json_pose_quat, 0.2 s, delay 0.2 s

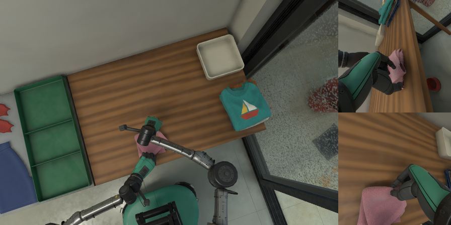R 588 -134 53, -27 16 -95, 79 -52 -31, 0, tips 9 35 125, 17 50 125, 7 45 63, -10 43 56, -22 42 51. L 464 -79 42, 46 2 -89, -33 93 -15, 27, tips 15 -18 124, 15 -76 125, 7 -43 74, -10 -41 66, -22 -39 60. Base. Camera 465 -191 1164, 16 -5 -99, -32 -95 0
{"right": {"position": [0.588, -0.134, 0.053], "rotation": [0.135, -0.869, -0.470, 0.081], "gripper": 0.000, "thumb": [0.009, 0.035, 0.125], "index": [0.017, 0.050, 0.125], "middle": [0.007, 0.045, 0.063], "ring": [-0.010, 0.043, 0.056], "little": [-0.022, 0.042, 0.051]}, "left": {"position": [0.464, -0.079, 0.042], "rotation": [0.235, -0.182, 0.954, -0.032], "gripper": 0.027, "thumb": [0.015, -0.018, 0.124], "index": [0.015, -0.076, 0.125], "middle": [0.007, -0.043, 0.074], "ring": [-0.010, -0.041, 0.066], "little": [-0.022, -0.039, 0.060]}, "base": [0.000, 0.000, 0.000]}

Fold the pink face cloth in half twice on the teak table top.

{"right": {"position": [0.587, -0.134, 0.053], "thumb": [0.016, 0.049, 0.122], "index": [0.019, 0.039, 0.121], "ring": [-0.010, 0.043, 0.055], "little": [-0.021, 0.041, 0.052]}, "left": {"position": [0.468, -0.084, 0.026], "rotation": [0.235, -0.181, 0.954, -0.033], "middle": [0.007, -0.044, 0.073], "little": [-0.021, -0.039, 0.060]}}
